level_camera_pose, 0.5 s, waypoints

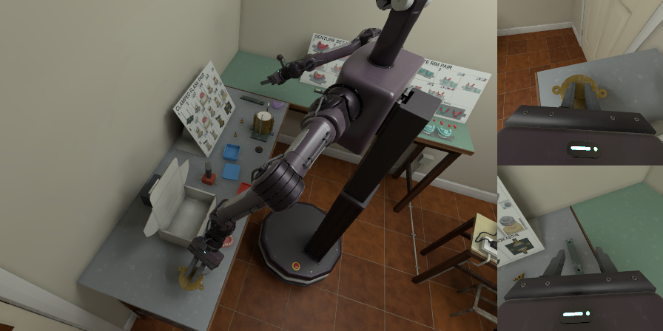R 172 881 1319, -61 64 46, 60 0 80, 59. L -113 944 267, -47 64 -60, -79 0 62, 17. Base. Camera 1039, 7 78 62, 100 -8 0
R543720580439564546560500580059 L472736317453564440421500562017 B500500500

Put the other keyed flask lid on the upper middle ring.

R543720580439565546560500580059 L478724338427564476469500595000
